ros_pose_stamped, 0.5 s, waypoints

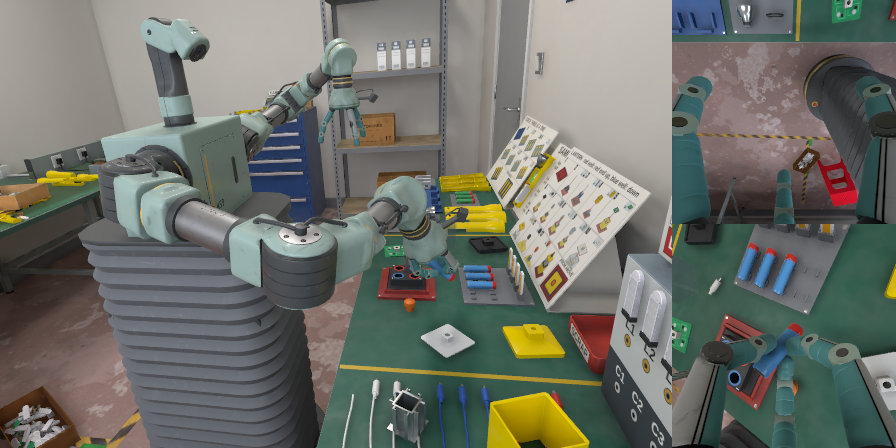R 571 4 101, 34 47 -82, -7 -85 -52, 13, tips 0 -17 146, 10 6 144, -13 9 145. L 304 450 315, 0 0 -100, 50 -87 0, 142, tips 0 82 147, 71 -41 147, -71 -41 147. Base. Camera 527 -807 532, -20 91 -37, 98 19 -8
right_pose: {position: {x: 0.5708, y: 0.0040, z: 0.1009}, orientation: {x: -0.950, y: 0.080, z: -0.157, w: 0.259}}
right_gripper: {position: 0.0134}
right_thumb: {thumb_x: 0.0000, thumb_y: -0.0172, thumb_z: 0.1461}
right_index: {index_x: 0.0096, index_y: 0.0056, index_z: 0.1436}
right_middle: {middle_x: -0.0130, middle_y: 0.0091, middle_z: 0.1451}
left_pose: {position: {x: 0.3036, y: 0.4504, z: 0.3148}, orientation: {x: 0.966, y: 0.259, z: 0.001, w: 0.001}}
left_gripper: {position: 0.1421}
left_thumb: {thumb_x: 0.0000, thumb_y: 0.0820, thumb_z: 0.1466}
left_index: {index_x: 0.0711, index_y: -0.0410, index_z: 0.1465}
left_middle: {middle_x: -0.0711, middle_y: -0.0410, middle_z: 0.1465}
base: {forward: 0.0000, left: 0.0000, turn_left: 0.000}

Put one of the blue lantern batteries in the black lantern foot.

right_pose: {position: {x: 0.4931, y: 0.0344, z: 0.1033}, orientation: {x: -0.874, y: 0.309, z: 0.098, w: 0.362}}
right_gripper: {position: 0.0004}
right_thumb: {thumb_x: -0.0010, thumb_y: -0.0120, thumb_z: 0.1441}
right_index: {index_x: 0.0111, index_y: 0.0064, index_z: 0.1449}
right_middle: {middle_x: -0.0081, middle_y: 0.0021, middle_z: 0.1422}
left_pose: {position: {x: 0.3036, y: 0.4501, z: 0.3150}, orientation: {x: 0.966, y: 0.259, z: 0.001, w: 0.000}}
base: {forward: 0.0002, left: 0.0001, turn_left: 0.000}
